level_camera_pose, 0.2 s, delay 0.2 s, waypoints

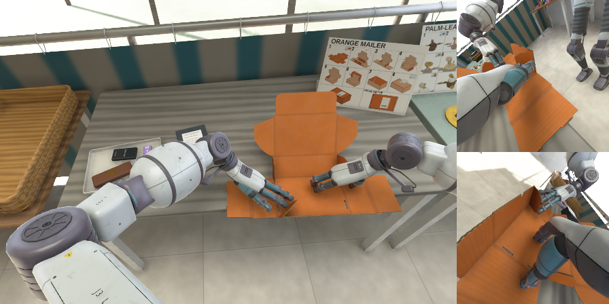R 336 788 466, -3 98 22, -100 -1 -5, 106, tips 19 -4 154, 27 121 155, 6 123 155. L 42 801 437, 4 100 0, -96 4 26, 35, tips 72 -128 92, 37 -177 120, 6 -191 124. Base. Camera 1590, -3 78 63, 100 4 0
R584697367497598522400499495106t500500500i500500500m500500500 L510700359504600500404504526035t500500500i500500500m500500500 B500500500

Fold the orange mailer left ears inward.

R584699367499598521400500494103t502503500i502500500m500499500 L518703363504600499408504539036m500501501
